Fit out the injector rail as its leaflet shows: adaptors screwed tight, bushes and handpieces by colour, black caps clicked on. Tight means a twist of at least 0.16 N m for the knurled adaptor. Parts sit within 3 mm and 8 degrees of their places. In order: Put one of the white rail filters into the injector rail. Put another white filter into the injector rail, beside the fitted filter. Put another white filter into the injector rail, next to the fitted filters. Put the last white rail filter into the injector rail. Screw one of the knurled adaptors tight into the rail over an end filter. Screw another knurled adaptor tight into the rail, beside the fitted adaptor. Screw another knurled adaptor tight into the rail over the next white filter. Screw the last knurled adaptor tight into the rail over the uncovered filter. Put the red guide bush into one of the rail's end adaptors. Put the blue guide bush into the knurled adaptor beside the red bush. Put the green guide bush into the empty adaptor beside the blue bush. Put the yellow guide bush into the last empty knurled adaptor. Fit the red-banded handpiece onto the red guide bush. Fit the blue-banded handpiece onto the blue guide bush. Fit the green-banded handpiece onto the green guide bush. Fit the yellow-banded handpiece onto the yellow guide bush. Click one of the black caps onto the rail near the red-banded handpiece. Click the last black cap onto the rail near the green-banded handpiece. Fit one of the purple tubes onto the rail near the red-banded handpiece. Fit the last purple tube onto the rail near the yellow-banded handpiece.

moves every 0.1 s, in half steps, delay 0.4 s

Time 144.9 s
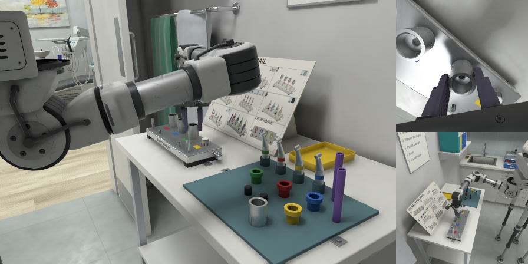C519 R493579490499600499597500477034e516521403

R500500500500482500500
hold
hold
hold
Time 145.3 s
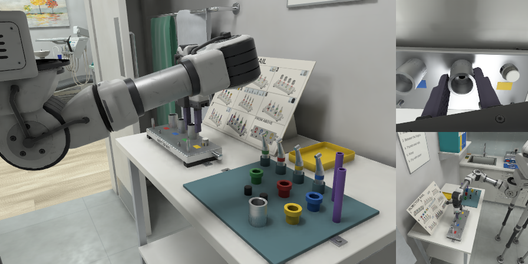C519 R493579490500600500564500423035e516518403

hold
R500500500500532500500
R500500500500566500500
R500500500500574500500
R500500498500560500500
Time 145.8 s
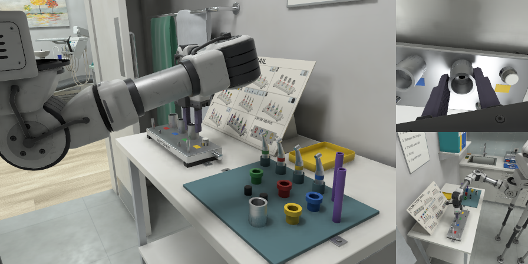C519 R493579490500600500574500432034e516518403

R500500498500536502500
R502500500500518502500
hold
R502500500
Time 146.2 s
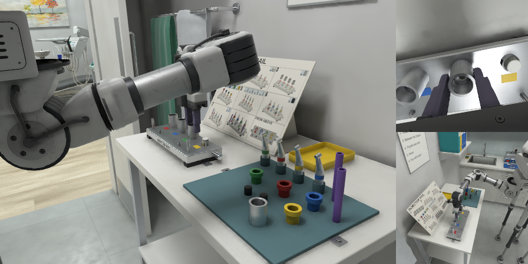C519 R493579490500600500546500411033e515516403

R502500500500502500514
hold
hold
hold
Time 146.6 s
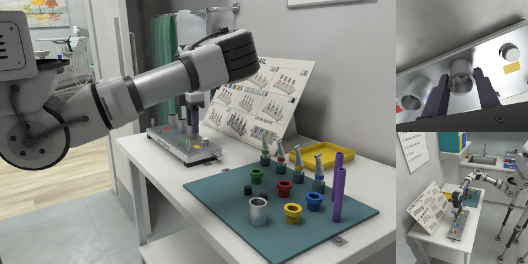C519 R493579490499600499532500405034e515515403

hold
hold
R500498500
R500480500
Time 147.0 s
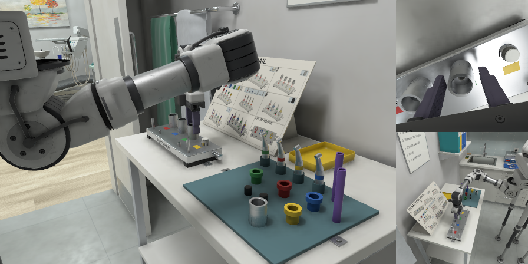C519 R494580490499600499531500405048e515515403

R500458498
R504438484500492498500
R511432465500484500500
R518446436500472500500
R526466413500462500500
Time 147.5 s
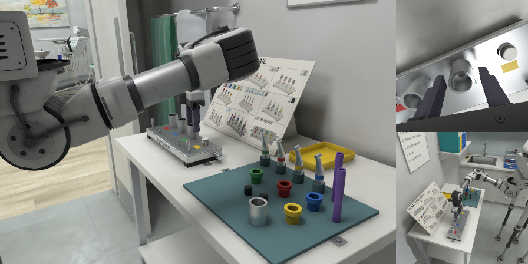C519 R493577490499600499531500405048e515514403

R529486401500454500500
R531498397498452500500e519518398
R531506397498454500500
R531510397498454500500
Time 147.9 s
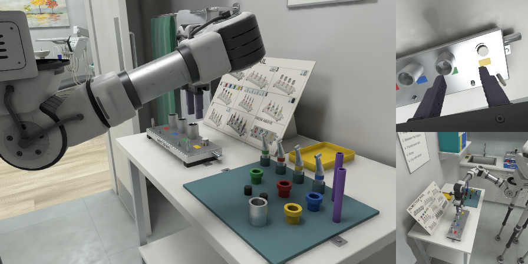C519 R496565480500600500545500411048e516508395

R529510397498454500500
R529510397500454502500
R531510399500454502500
R531512397498454500500
